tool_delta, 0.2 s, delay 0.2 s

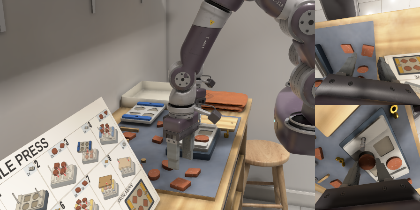R 96 473 1245, -8 99 -8, 73 0 -68, 44. L 56 456 936, 0 100 1, -58 1 -82, 58. Base. Camera 548, 0 31 95, 100 1 0

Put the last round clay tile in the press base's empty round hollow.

R500500500500500500497 L501500535499500500500 B500500500
